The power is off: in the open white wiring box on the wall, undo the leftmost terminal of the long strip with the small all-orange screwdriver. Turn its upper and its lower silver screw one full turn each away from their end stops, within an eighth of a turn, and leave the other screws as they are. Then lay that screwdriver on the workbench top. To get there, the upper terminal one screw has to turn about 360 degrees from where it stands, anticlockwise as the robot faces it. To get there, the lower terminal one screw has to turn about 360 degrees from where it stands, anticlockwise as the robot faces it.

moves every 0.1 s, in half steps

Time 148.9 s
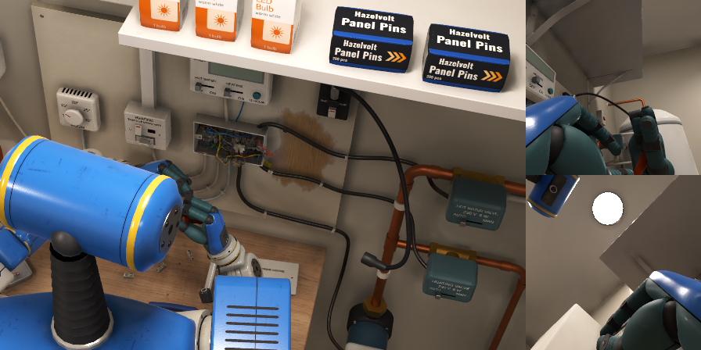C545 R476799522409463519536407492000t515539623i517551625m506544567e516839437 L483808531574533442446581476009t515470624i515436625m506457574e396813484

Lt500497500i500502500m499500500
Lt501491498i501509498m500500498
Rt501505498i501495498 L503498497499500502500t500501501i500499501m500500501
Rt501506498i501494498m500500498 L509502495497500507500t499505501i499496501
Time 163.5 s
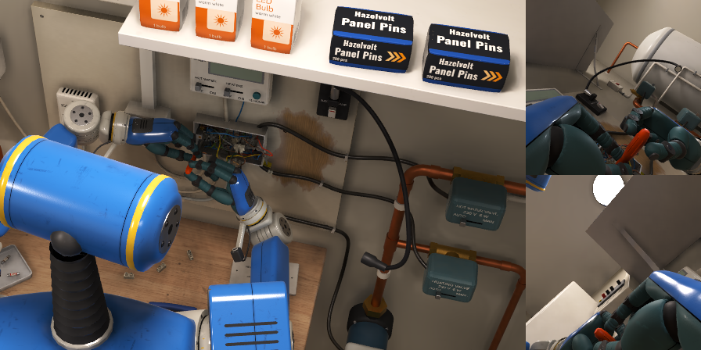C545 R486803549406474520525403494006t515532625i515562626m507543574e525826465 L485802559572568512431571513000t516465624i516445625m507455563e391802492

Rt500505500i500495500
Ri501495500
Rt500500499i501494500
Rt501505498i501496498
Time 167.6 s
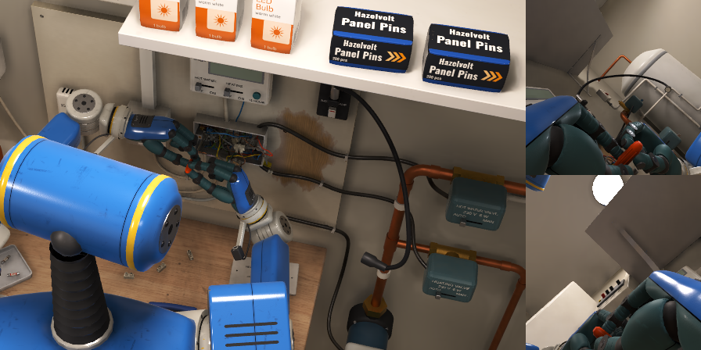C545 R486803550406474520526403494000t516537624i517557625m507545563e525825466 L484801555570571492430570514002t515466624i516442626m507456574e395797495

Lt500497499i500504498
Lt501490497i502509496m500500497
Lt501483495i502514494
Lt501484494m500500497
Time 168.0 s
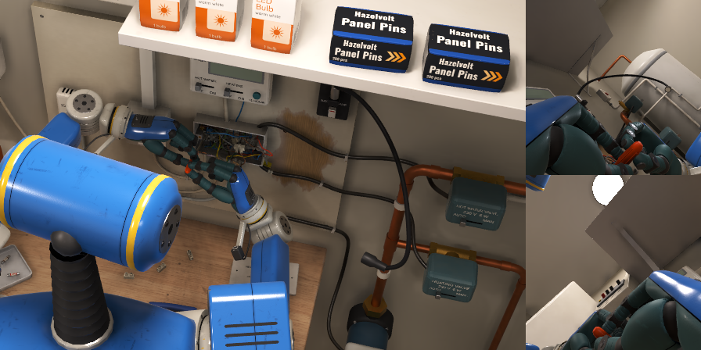C545 R486803550405474520525403495000t516537624i517557625m507545563e525825466 L484801555570571492430570514000t516465624i516444625m507456572e395797495

Lt501484495i502515494m500500497
Lm500500497
Rt501515495 Lm500500497
Lm500500497
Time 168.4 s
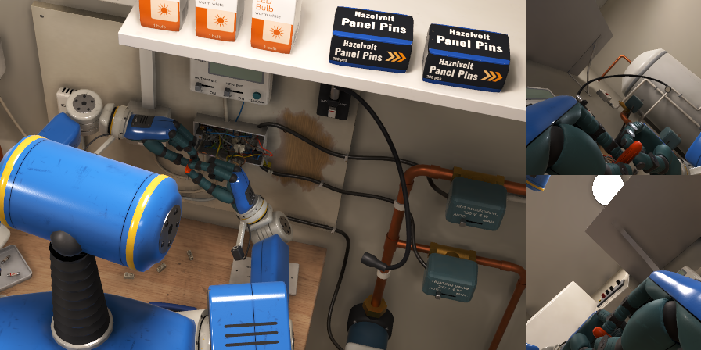C545 R486803550406474520526403494000t516537624i517557625m507545563e525825466 L484801555570571492431571514000t515465624i516444625m507456568e395797495

hold
Li503515494m500500497
R501498498t500508498i500493498
Rt499500500i500499500 L500498500m500500497
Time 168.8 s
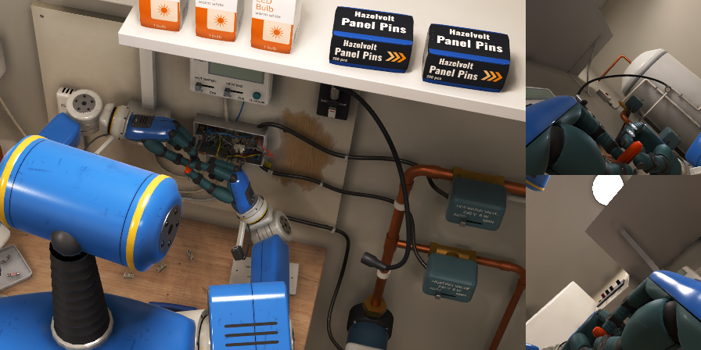C545 R486803550406474520526403494000t517537624i517557625m507545563e525825466 L484801555570571492431571514000t515465624i516444625m507456566e395797495

R500498496t500498500i500502500
Rt500496500i500504500 L502496501
R498498495 Lm500499499
R495496496
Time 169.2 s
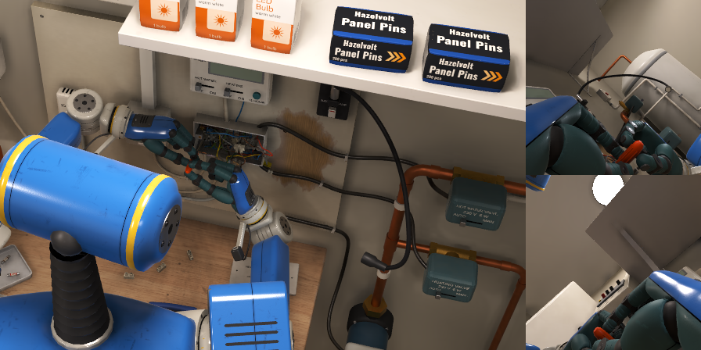C545 R486803550406474520526403494005t516533625i517561625m507545563e525826465 L484801555570571492431571514000t516465624i517444625m507456563e395797495

R494496498m500499504 L500498500
Rt499499500i499501500m500500506
Rm500500506
Rm500500502
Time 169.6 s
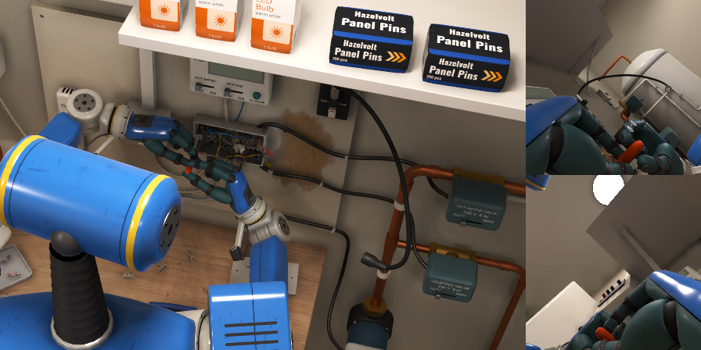C545 R485803550406474520525403495006t516532625i516562626m507544568e524826465 L484801555570571492431571514000t516465624i517444625m507455563e395797495

Ri499500500m499500502
Rt500506500i500495500m499499505
hold
Rt499506500i500494500
Rt499503499i500497499
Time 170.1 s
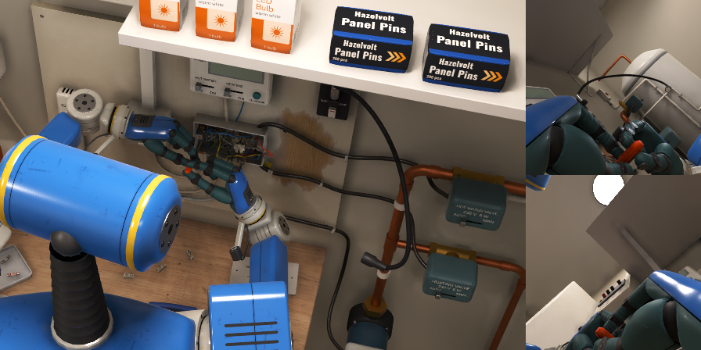C545 R485803550406474520525403494001t515535625i516559626m506543574e524826465 L484801555570571492431571514000t516465624i517444625m507455563e395797495

Rt500509497i501491497m500500499
Rt502514494i503486494m500500497
Rt502516494i503484494
Rt502517494m500500497
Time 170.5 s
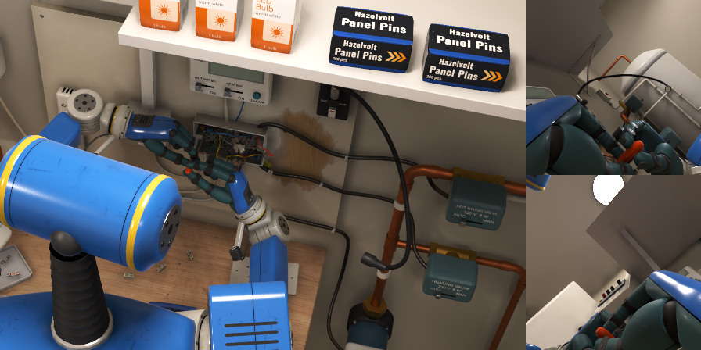C545 R485803550406474520526403495000t516536624i517557625m506543571e524826465 L484801555570571492431571514000t516465624i517444625m507455563e395797495

R501498498m500500497
Rm500500497
Rm500500497
hold
Ri502484494m500500497
hold
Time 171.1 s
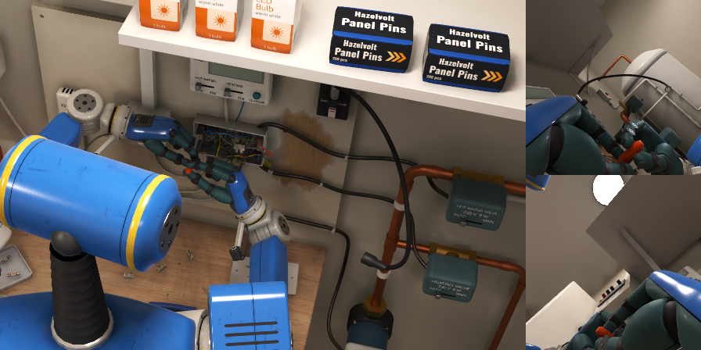C545 R485803550406474520526403494000t516536624i516557625m506544566e524826465 L484801555570571492431571514000t516465624i517444625m507455563e395797495

Rm500500497
hold
Rm500501498
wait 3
R502498501
hold
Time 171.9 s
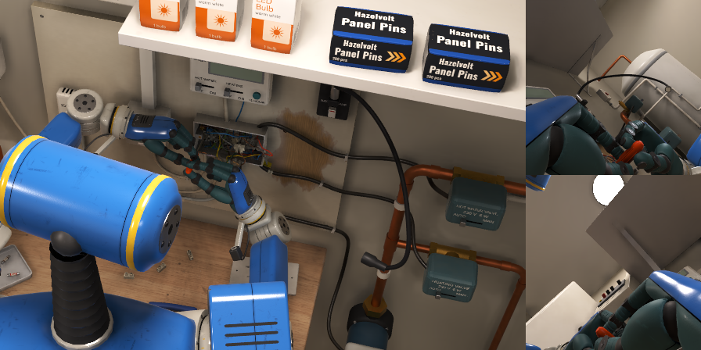C545 R485803550406474520526403494000t516536624i516557625m506545564e524826465 L484801555570571492431571514000t516465624i517444625m507455563e395797495

hold
hold
Rt502525490i504476489 Lt502476489i503523489m500500501
Rt504534483i507467482 Lt504467483i506532482
Lt504466483
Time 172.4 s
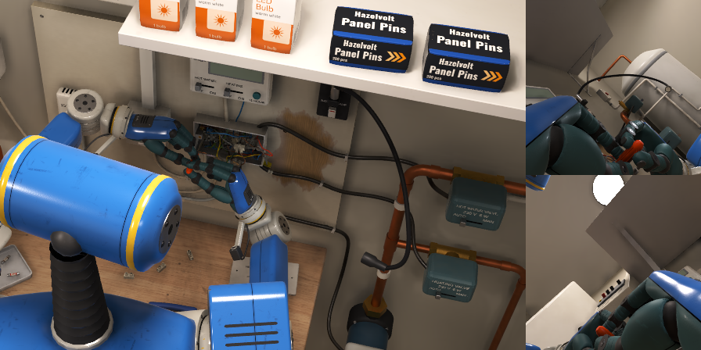C545 R485803550406474520526403494000t516538624i517557625m506545563e524826466 L485801555570571492431571514000t517464624i517444625m507455563e395797495

Ri506466481 Li506533481m500500499
Rm500500499
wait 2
R501500498 L497496501
R501502498 L497494501
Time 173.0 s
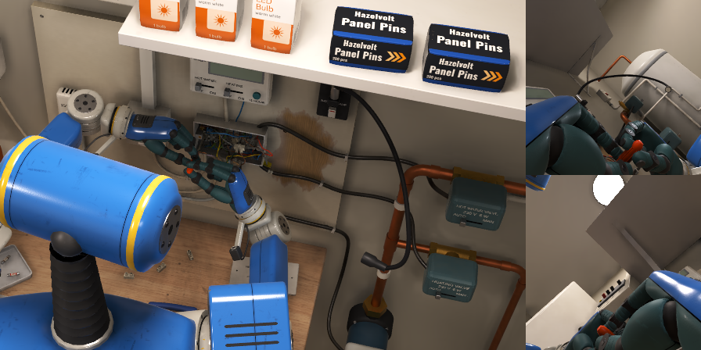C545 R485803550406474520526403494000t516538624i516557625m506545563e524826466 L485801555570571492431571514000t517464624i516444625m507455563e395797495

R500502500 L500494500
R500502500 L500492500
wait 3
Rt501517494i503481493
R501500498t500499500i500499500 L497496501
R503498499t500498500i500502500
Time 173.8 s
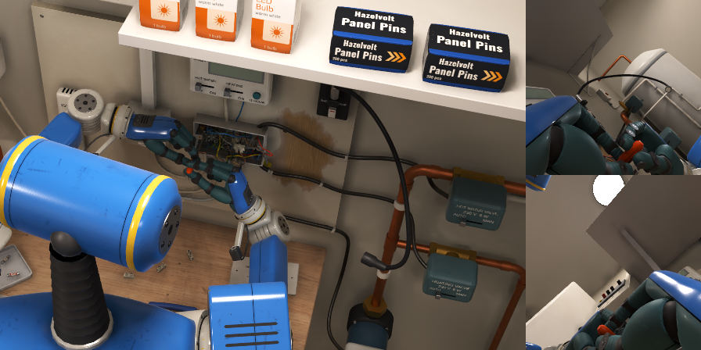C545 R485803550406474520526404494000t516538624i516559626m506545563e524826466 L485801555570571492431571514000t517464624i516445625m507455563e395797495

Rt500496500i500503499 L497498501
R503498499
R503498499
hold
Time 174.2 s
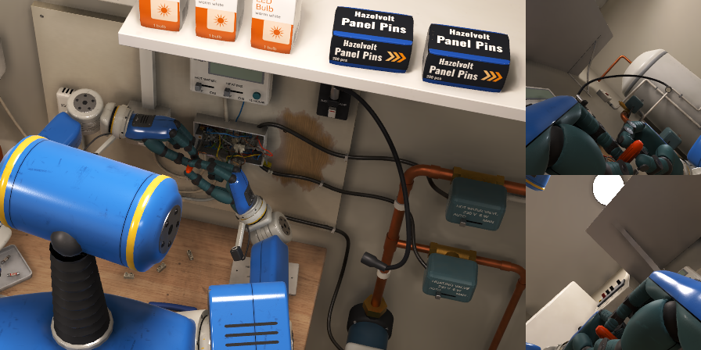C545 R486803550406474520526403495003t516535624i516562625m506545563e525826466 L484801555570571492431571514000t517464624i516445625m507455563e395797495

hold
Rt500498500m500499505
Rm500499504
Rm500499507
